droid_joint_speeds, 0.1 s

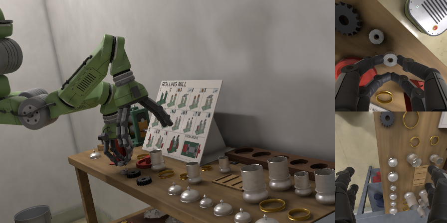R joints 45 -24 92 57 119 148 74, 380 -500 183, 14 -15 -98, 99 1 14, 126, tips 18 -74 147, 18 74 147, -18 74 147, -18 -74 147. L joints -51 9 65 22 34 -118 39, 420 -180 36, 8 7 -99, -62 78 0, 16, tips 18 14 145, 18 -18 145, -18 -5 145, -18 4 145. Torso joints 704. Base. Camera -134 -1593 430, 47 87 -16, 85 -50 -17

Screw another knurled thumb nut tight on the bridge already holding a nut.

[0.00, 0.00, 0.01, -0.01, -0.01, 0.01, -0.01, 0.00, 0.000, 0.000, 0.000, 0.000, 0.000, 0.000, 0.000, 0.000, 0.000, 0.000, 0.000, 0.000, 0.00, 0.00, 0.07, 0.14, 0.19, -0.34, 0.17, 0.99, 0.000, 0.000, 0.000, 0.000, 0.000, 0.000, 0.000, 0.000, 0.000, 0.000, 0.000, 0.000, -0.004, 0.000, 0.000, 0.00]
